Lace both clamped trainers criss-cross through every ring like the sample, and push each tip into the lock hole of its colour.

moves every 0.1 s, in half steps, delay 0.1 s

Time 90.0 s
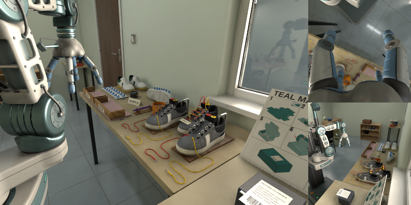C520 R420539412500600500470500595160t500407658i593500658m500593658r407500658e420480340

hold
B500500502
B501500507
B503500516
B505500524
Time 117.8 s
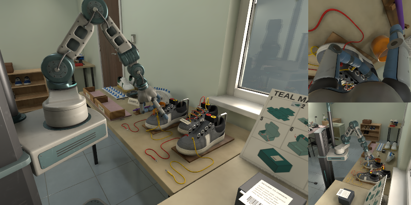C520 R497593472534591523576459550000t500493626i607500651m500507626r392500651e438475442

R470442517491496505500i494500503r502500501
R453438516481496511500i494500503r504500503
R428436514471494519500i494500503r505500503
R408440518468490521500
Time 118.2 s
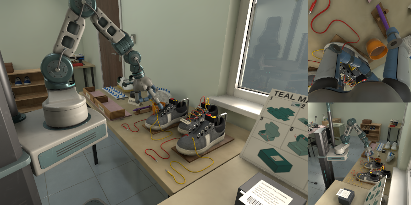C520 R488581475529595515576468556000t500493626i600500654m500507626r394500652e426469442

R396444525473488520500r499500499
R386448533481488518500r501500500
R379450539490490513500
R375452545495490512500r503500502
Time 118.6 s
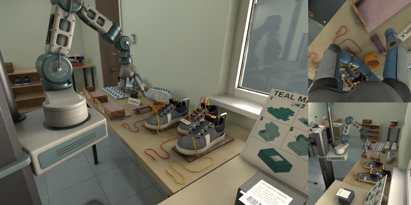C520 R465569481515599501574488566000t500493626i598500656m500507626r396500653e412465441

R374454546496488511500r504500502
R375454547498488510500e445500478
R375452547499488511500r501500500
R374452546499488511500r501500500
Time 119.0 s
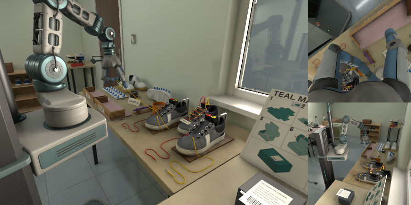C520 R442560489510600500570493571000t500493626i598500656m500507626r400500655e399464436

R377454546499488511500r502500501
R383456544499488511500
R393458540499490508500
R410464533501494507500
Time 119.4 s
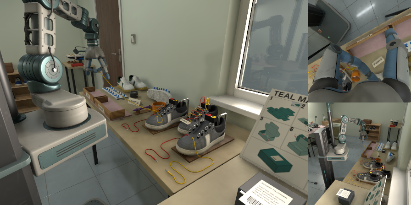C520 R412549500502600500563499577000t500493626i598500656m500507626r402500656e392463434

R431468527
R451474520
R468484514
R482492507
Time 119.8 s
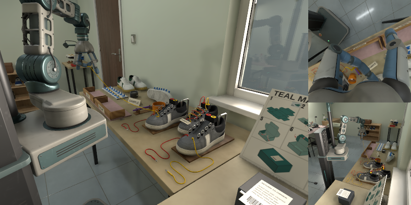C520 R398543505500600500562500578000t500493626i598500656m500507626r402500656e389464435

R494496502
hold
hold
hold
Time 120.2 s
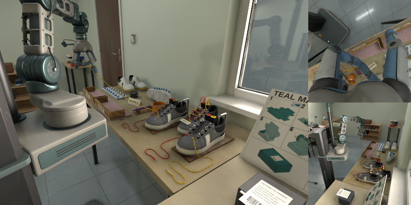C520 R397542506500600500562500578000t500493626i598500656m500507626r402500656e389464435

hold
hold
hold
hold
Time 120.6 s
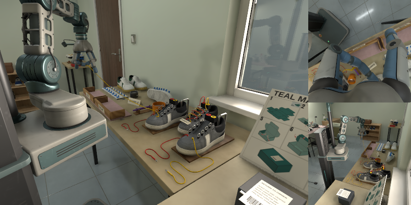C520 R397542506500600500562500578000t500493626i598500656m500507626r402500656e389464435

hold
hold
hold
hold
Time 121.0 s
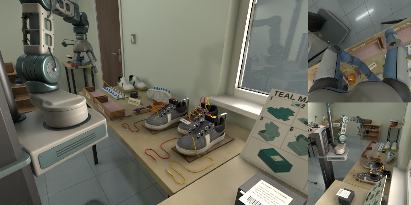C520 R397542506500600500562500578000t500493626i598500656m500507626r402500656e389464435

R515500496
R535502489
R566506479500510500500
R591512471500524500500
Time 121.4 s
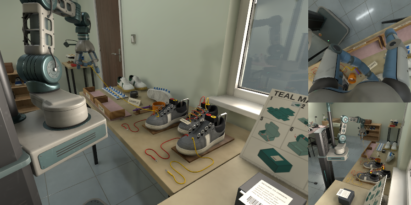C520 R400542505500600500562500578000t500493626i598500656m500507626r402500656e389464434

R607518465500550500500
R615524463499576498500
R618528463497594500500
R618530463500602500500
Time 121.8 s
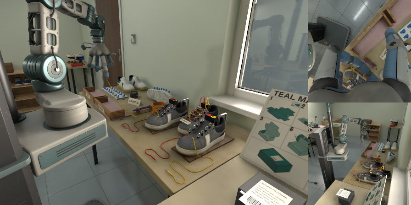C520 R425547497500600500590500544000t500493626i598500656m500507626r402500656e395463433

R618530463500606500500
R616530460499606498500e543510524
R617532462499606498500e550514526
R617532462499606498500
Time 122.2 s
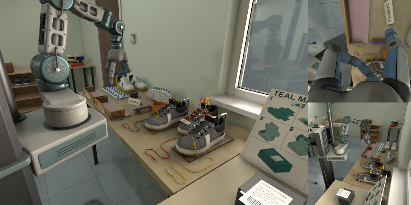C520 R450553489499600500595501467000t500493626i598500656m500507626r402500656e404464437

R621532464499606498500
R618532463499606498500
R617530462500606497500
R617530462500606497500
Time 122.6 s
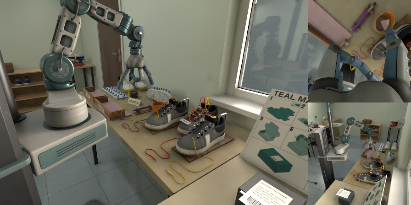C520 R473560482499600499552500414000t500493626i598500656m500507626r402500656e419467443

R617532462502606499500
R617532462502604499500
R615530463499602498500
R611532467499596498500e590544508
